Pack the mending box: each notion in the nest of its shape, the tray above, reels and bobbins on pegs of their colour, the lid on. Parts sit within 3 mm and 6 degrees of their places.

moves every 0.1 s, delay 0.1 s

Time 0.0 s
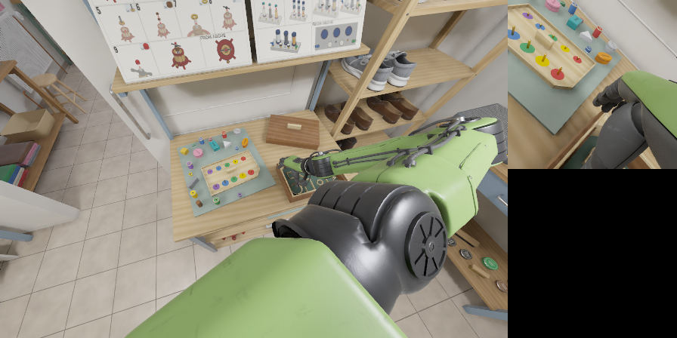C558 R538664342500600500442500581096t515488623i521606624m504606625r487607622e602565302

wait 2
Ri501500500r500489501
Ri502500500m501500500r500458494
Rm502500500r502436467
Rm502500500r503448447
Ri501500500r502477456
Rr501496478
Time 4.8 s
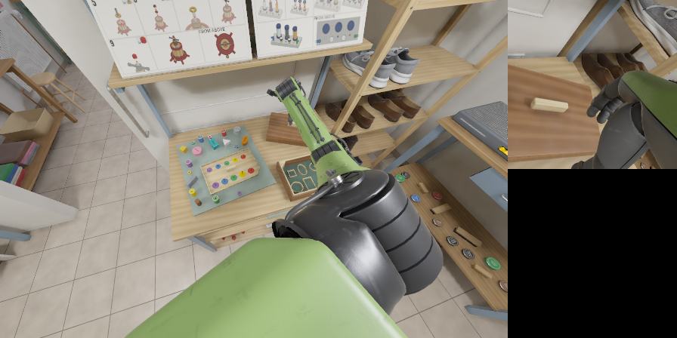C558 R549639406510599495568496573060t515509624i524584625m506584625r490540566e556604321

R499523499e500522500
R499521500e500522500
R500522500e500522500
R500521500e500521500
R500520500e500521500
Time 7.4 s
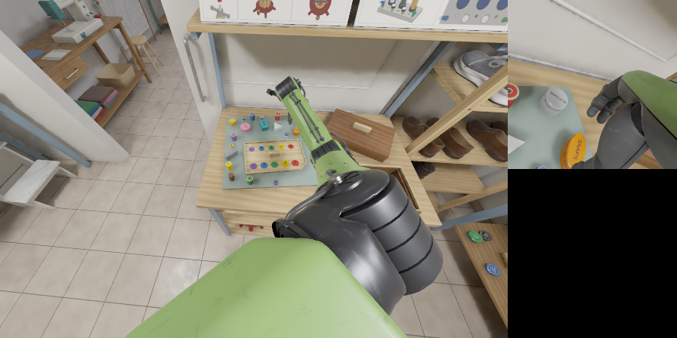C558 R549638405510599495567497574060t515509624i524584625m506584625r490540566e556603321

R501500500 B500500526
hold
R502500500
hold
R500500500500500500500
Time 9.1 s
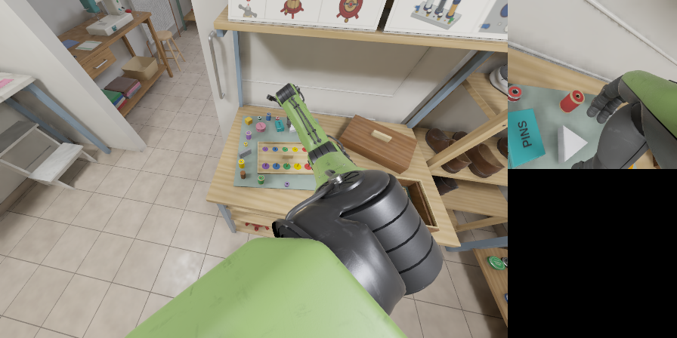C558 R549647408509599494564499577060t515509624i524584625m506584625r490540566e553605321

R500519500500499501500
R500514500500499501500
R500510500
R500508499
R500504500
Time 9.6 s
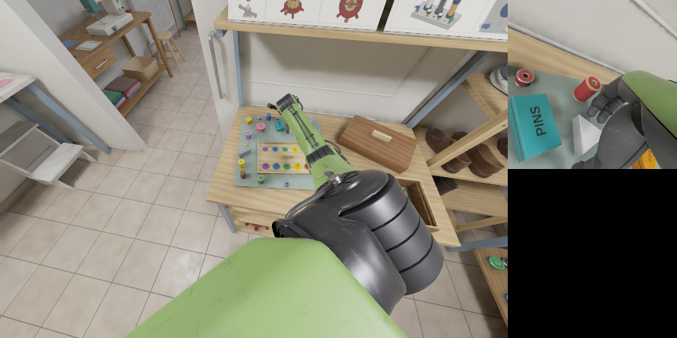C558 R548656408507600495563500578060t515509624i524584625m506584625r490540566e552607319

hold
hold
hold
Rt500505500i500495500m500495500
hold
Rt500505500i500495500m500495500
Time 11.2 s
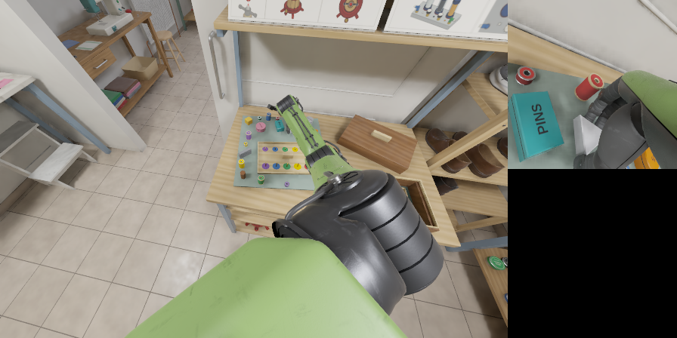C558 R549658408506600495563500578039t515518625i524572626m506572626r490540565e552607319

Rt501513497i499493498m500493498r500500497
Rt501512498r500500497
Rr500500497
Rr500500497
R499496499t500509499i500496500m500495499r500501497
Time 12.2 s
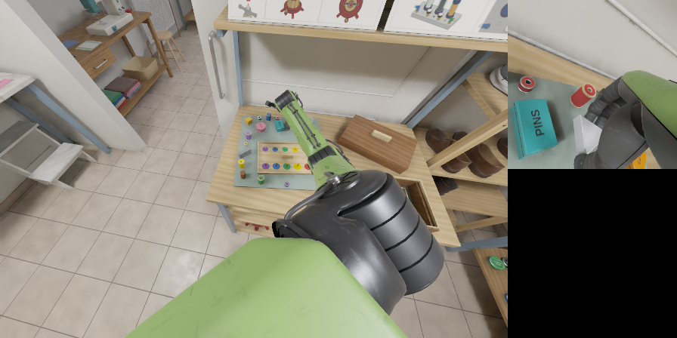C558 R546649407510599496559497581038t515519625i524571626m507572625r490542557e554607319

R457487482499484499500t501511498r500501500
R453491480499483501500t501512498
R452495480499483501500t502513498i500494499m499494499r500501500
R453498480499482502500
R454499481499482501500
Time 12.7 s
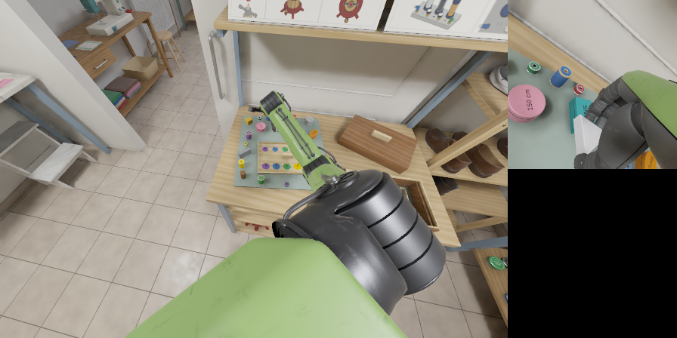C558 R524643397511599498532498595037t515519625i524571626m506572626r490543556e550613314

R455500482499482501500t501511498i499495499
R457501483499482501500t500510498m500495498
R458502482499482501500
R458501482500482501500
R457501482500481501500i500496499m500496499
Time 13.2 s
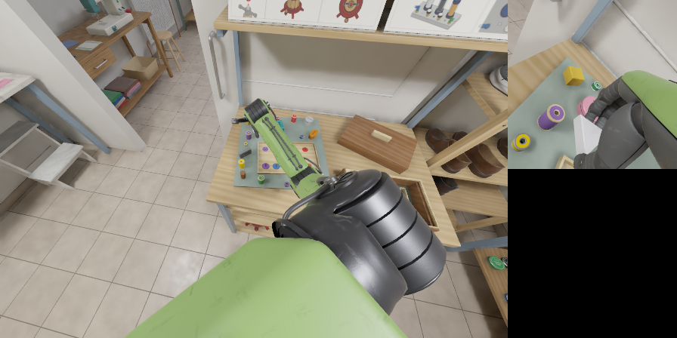C558 R502643388510599500500500600038t515519624i524571626m506572625r490543556e541619308

R456502482499481500500
R456502483499482500500
R455501482500482501500
R454501481500482501500
R454501481499482501500
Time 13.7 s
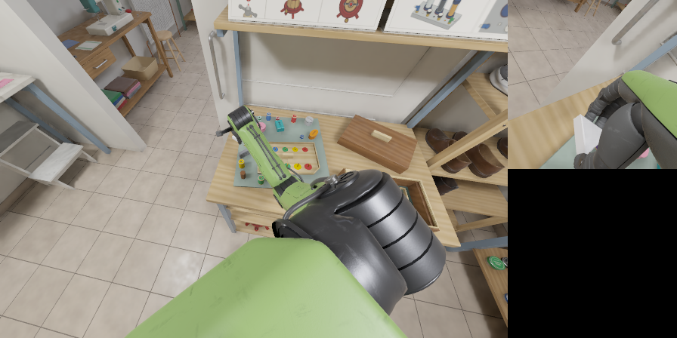C558 R479644379509600503467500594038t515519624i524572625m506572626r490543556e528624302

R453501481499482500500
R454501482499483500500
R457500482500484501500
R461499484500486501500
R466499485500488501500
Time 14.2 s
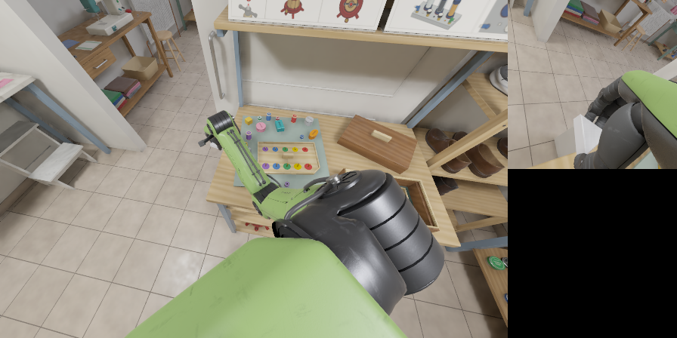C558 R456644370507600505439501580038t515519624i524572625m506572626r490543556e511624297

R475498490500491501500
R488499495
hold
R500500499
hold
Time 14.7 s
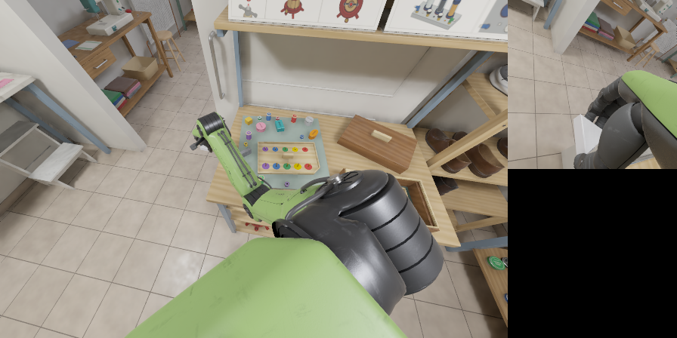C558 R448644367506600506432500573038t515519624i524572625m506572626r490543556e504623295

hold
R500499500
R500495500e500495500
R500487500e500487500
R500481500e500481500
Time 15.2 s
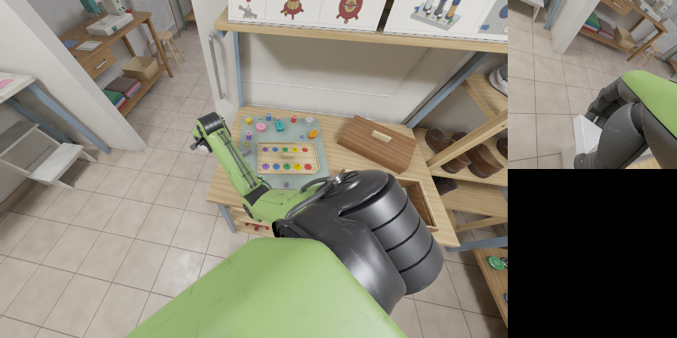C558 R448644367506600505432500573038t515519624i524572625m506572626r490543556e504624294

R500482500e500481500
R500488500e500488500
hold
R501500500
hold
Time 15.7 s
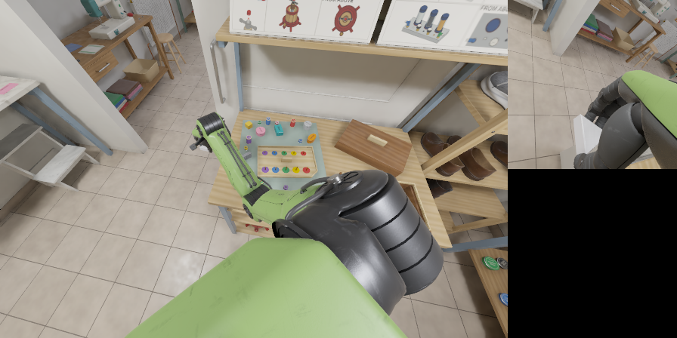C558 R448644367506600505432500573038t515519624i524572625m506572626r490543556e504623294

hold
hold
B500500498
B500500493
B500500486
B500500478
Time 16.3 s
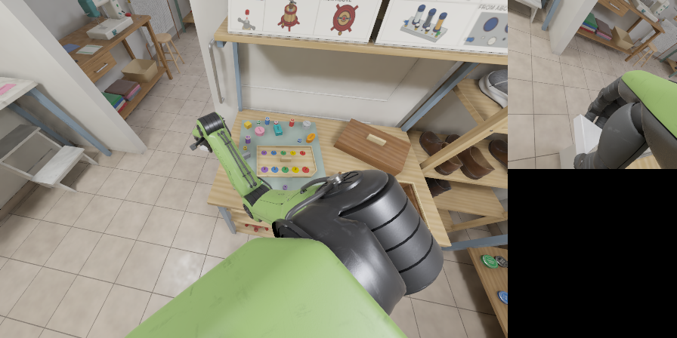C558 R448644367506600505432500573038t515519624i524572625m506572626r490543556e504623294

B500500471
B500500463
R501500500 B500500457
B500500450
B500500444
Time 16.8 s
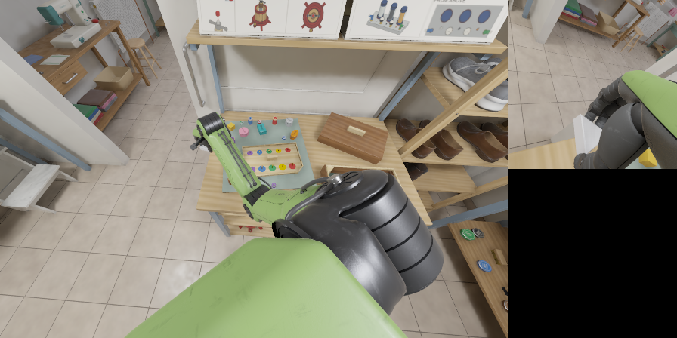C558 R448644367506600505432500573038t515519624i524572625m506572626r490543556e503623294

R501500500500500500500 B500500438
B500500433
B500500429
R500499500 B500500425
B500500420
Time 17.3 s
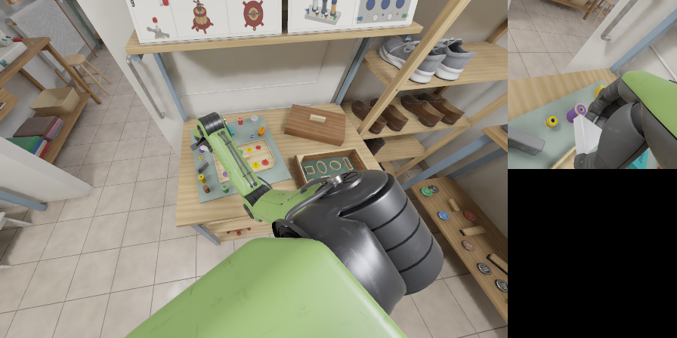C558 R448644367506600505432500573038t515519624i524572625m506572626r490543556e502623294

B500500418
B500500416
B500500414
B500500412
R501500500 B500500412
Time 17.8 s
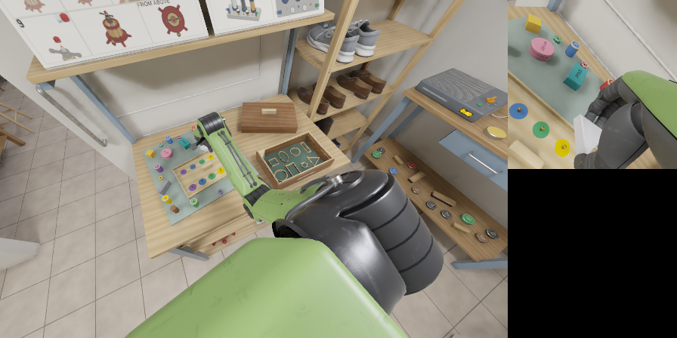C558 R448644367506600505432500573038t515519624i524572625m506572626r490543556e502623294

B500500412
B500500413
B500500416
B500500418
B500500421
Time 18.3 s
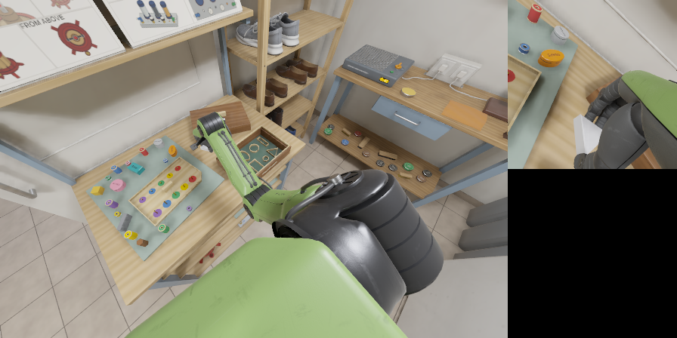C558 R448644367506600505432500573038t515519624i524572625m506572626r490543556e502623294

B500500424
B500500428
Rt501509499i499495499m500495498 B500500433
B500500438
R499499500 B500500444
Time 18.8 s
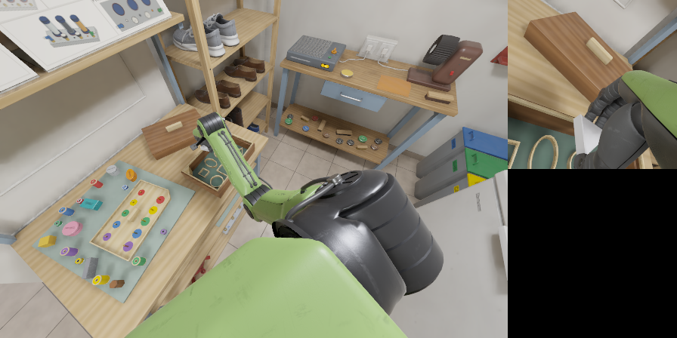C558 R448644367506600505432500573038t515519624i524572625m506572625r490543556e502623294

B500500451
B500500457
B500500464
R500500500 B500500471
B500500479
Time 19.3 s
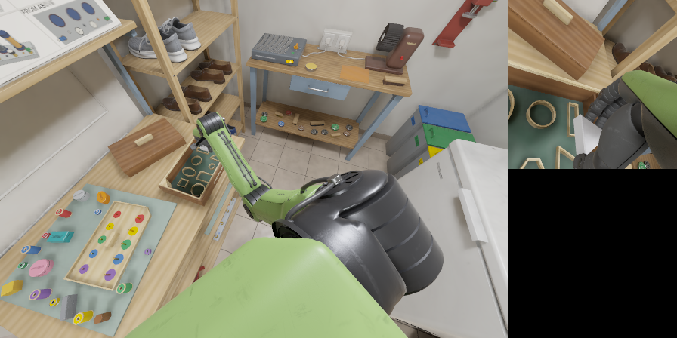C558 R448644367506600505432500573038t515519624i524571625m506572625r490543556e503623295

R499500499 B500500486
B500500493
hold
hold
R500509500499501500500
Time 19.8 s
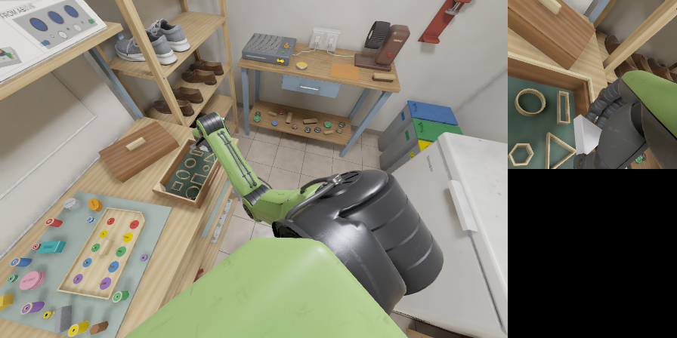C558 R448644367506600505432500573038t515519624i524571625m506572625r490543556e504623294

R500518500498502500500
R500525500498502500500
R500527500
R500526500
R500521500
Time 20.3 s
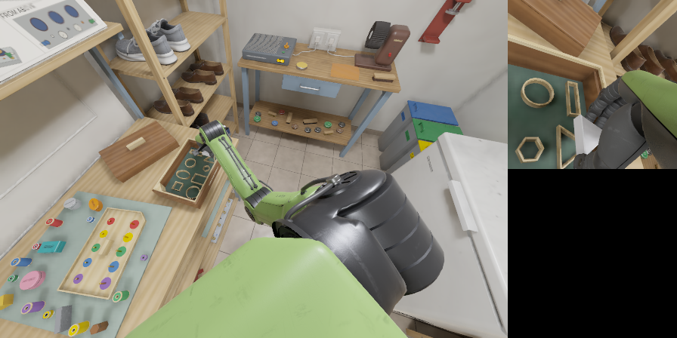C558 R448655366506600503433502574038t515519624i524571625m506572625r490543556e505624293

R500516500
R500512500
R500508500
R500506500
R500505500
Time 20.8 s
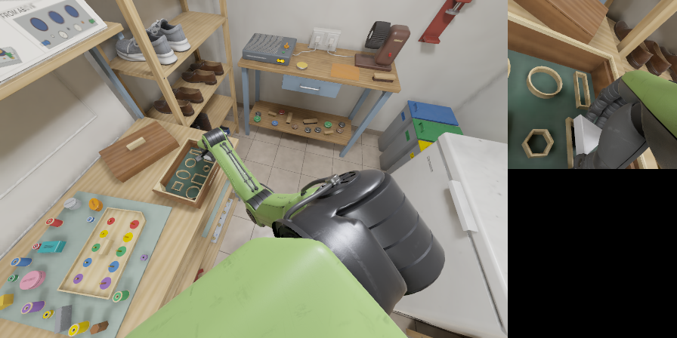C558 R448661367506600503433502574038t515519624i524571625m506572625r490543556e506625291

R501505500
R501505500
R500505500
hold
hold
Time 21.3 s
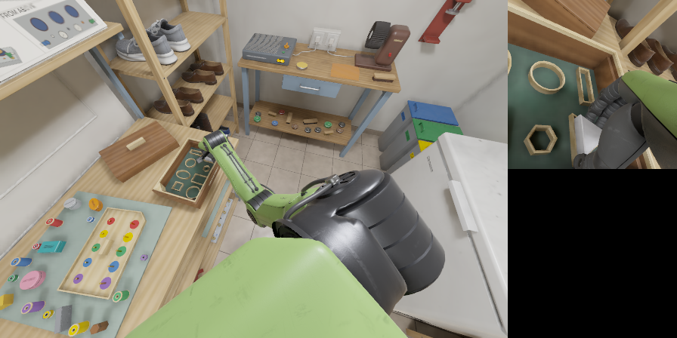C558 R448664367506600503433502575038t516519624i524571625m506571625r490543556e507626291

hold
Rt500505500i500498500m500498500
Rt500499500i500499500m500499500
Rt500499500i500502500m500502500
Rt500498500i500503500m500503500
Rt500497500i500505500m500504500
Rm500503500
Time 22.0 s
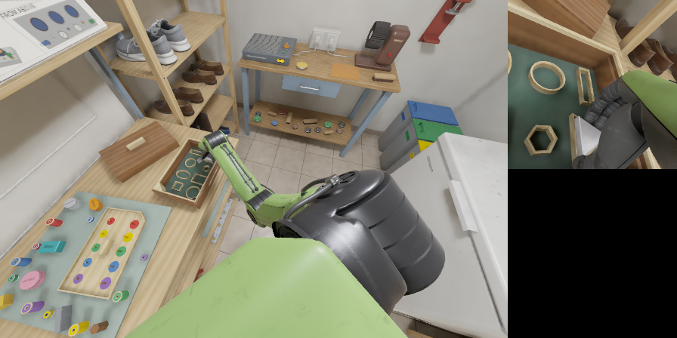C558 R448664367506600503433502575042t515516625i524574625m506574625r490543556e507626291

Rt500499500i500503500m500503500r500498504
Ri500502500r500499505
R500495500t500501500m500502500r500499505
R500487500r500499505
R500477500r500499505
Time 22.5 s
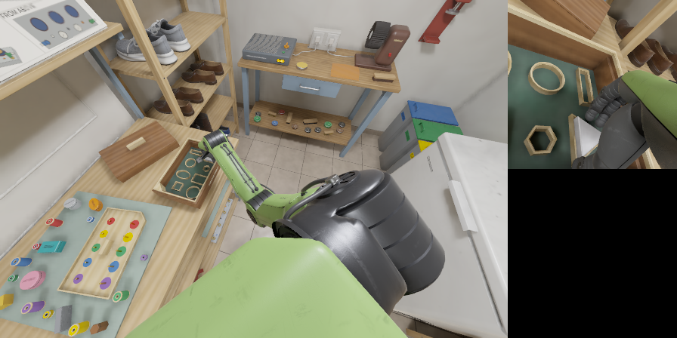C558 R448663367506600503433502575048t515515625i524578625m506578625r490542561e507626291

R500468499r500499504
R500463500
R500463500
R500473500
R500486500
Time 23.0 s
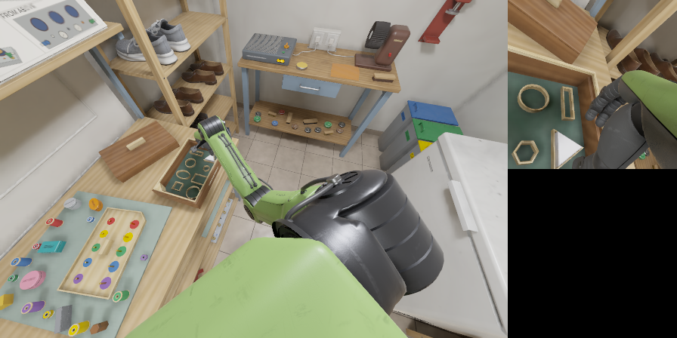C558 R448646367506600503433501574048t515515625i524578625m506578625r490540566e504624294

hold
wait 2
R499500500 B500500501
B500500505
B500500512
B500500520
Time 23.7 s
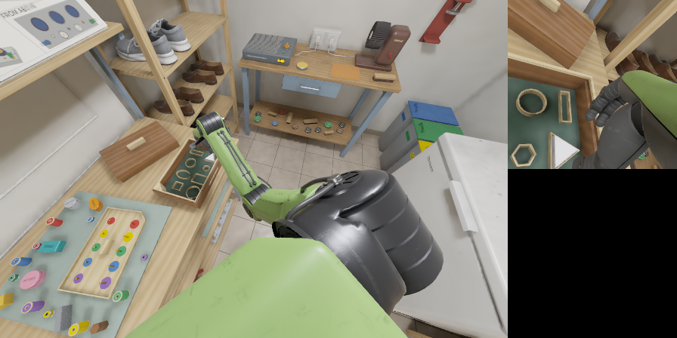C558 R448644366506600503433502574048t515515625i524578625m506578625r490540566e504623295

B500500527
R499500500 B500500533
B500500539
B500500544
R499500499 B500500550
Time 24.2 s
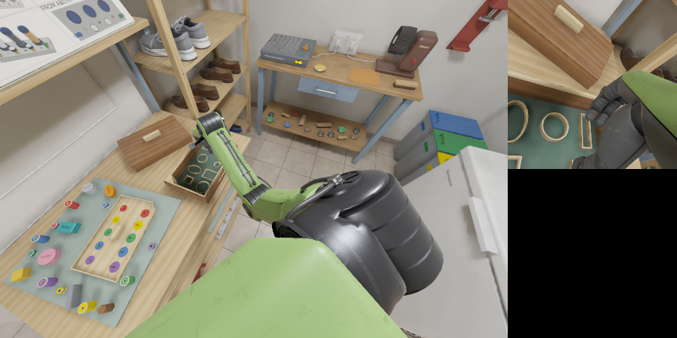C558 R448644366506600503433502574048t515515625i524578625m506578625r490540566e503623295

B500500556
B500500562
B500500566
B500500570
R500500500500500500500 B500500574
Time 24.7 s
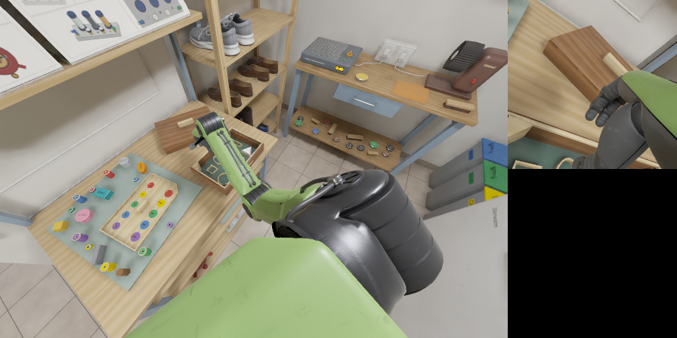C558 R448644366506600503433502574048t515515625i524578625m506578625r490540566e503623295

B500500578
B500500580
R499499499 B500500583
B500500586
B500500588
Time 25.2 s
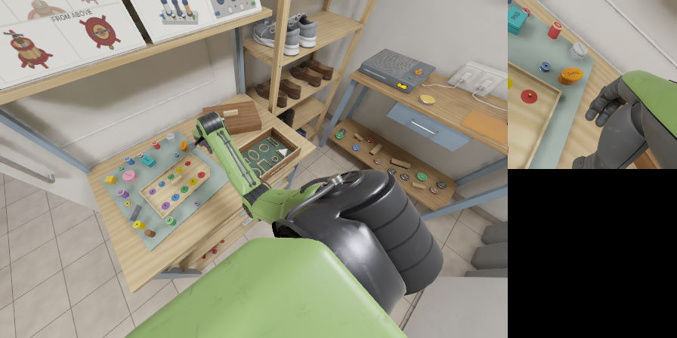C558 R448644366506600503433502574048t515515625i524578625m506578625r490540566e503623295

R499500500 B500500588
B500500588
B500500588
B500500588
B500500588
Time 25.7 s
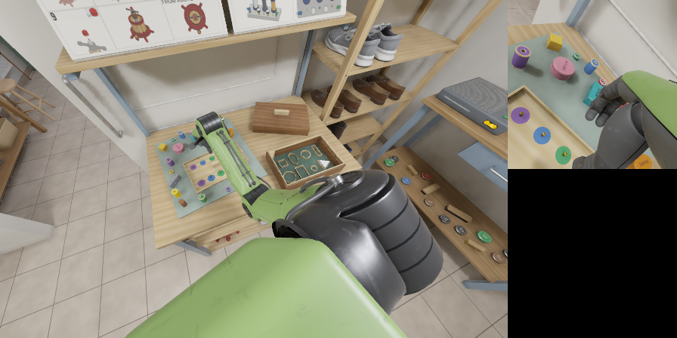C558 R447644366506600503433502574048t515515625i524578625m506578625r490540566e503623295

B500500586
B500500584
B500500581
B500500578
B500500574
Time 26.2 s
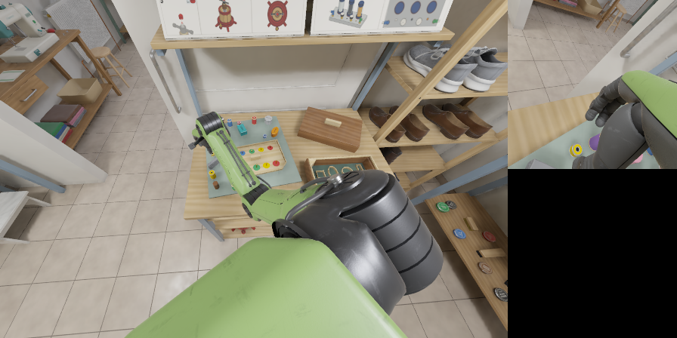C558 R447644366506600503433502574048t515515625i524578625m506578625r490540566e503623295

B500500571
B500500566
R501500500 B500500561
B500500556
B500500551
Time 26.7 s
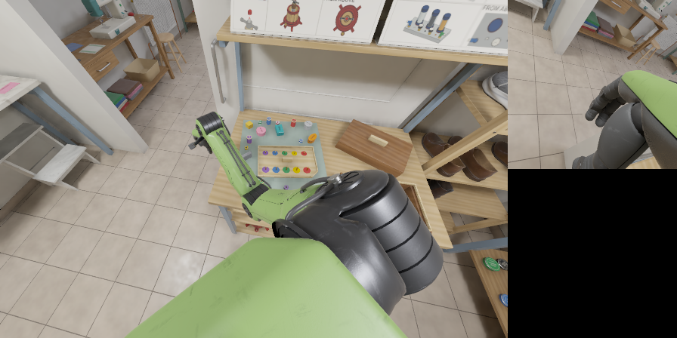C558 R448644366506600503433502574048t515515625i524578625m506578625r490540566e503623295

B500500546
B500500539
B500500533
B500500526
R501500500 B500500520
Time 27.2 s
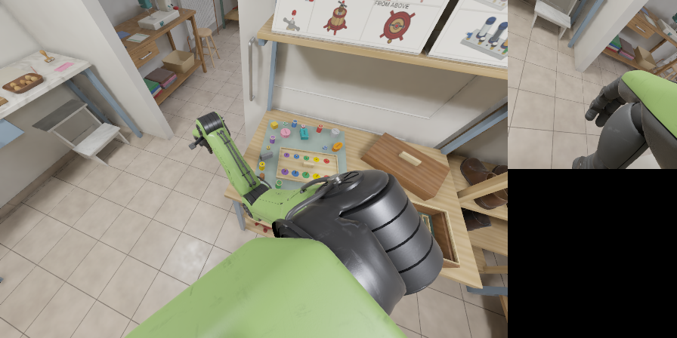C558 R448644366506600503433502574048t515515625i524578625m506578625r490540566e504623295

B500500513
R501500500 B500500507
hold
hold
R510499503500504500500t500499500i500502500m500502500
